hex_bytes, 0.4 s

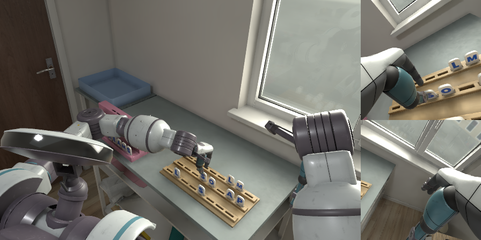R 330 490 468, 0 100 1, 81 -1 58, 119, tips 21 -14 152, 30 130 154, 6 130 155. L 115 822 909, 6 100 8, -55 10 -83, 7, tips 22 -39 153, 23 -78 155, 9 -54 93. Camera 1738, 1 53 85, 100 -1 0

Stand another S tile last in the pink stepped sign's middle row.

7FF80180080080080000080080080080080080080080080080482897C800800800FEA80A7D27FC80F833801800800800
